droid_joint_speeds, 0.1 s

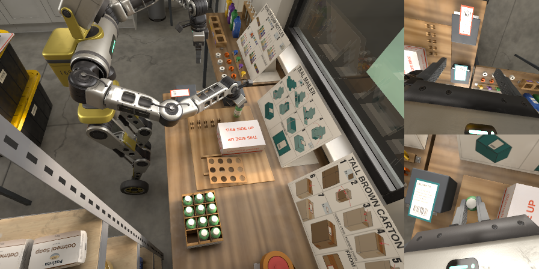R joints 71 15 -74 53 -115 58 7, 663 -73 111, 43 25 -87, 50 -87 0, 21. L joints 104 28 -90 92 -77 96 -116, 456 97 294, 0 0 -100, 0 100 0, 110. Torso joints 446. Base. Camera 388 -794 948, 7 54 -84, 100 -7 4

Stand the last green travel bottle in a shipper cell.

[0.18, 0.07, 0.05, 0.17, 0.06, 0.23, 0.07, 0.87, 0.00, -0.01, 0.00, -0.01, 0.00, 0.00, 0.00, 0.00, 0.000, 0.000, 0.000, 0.00]
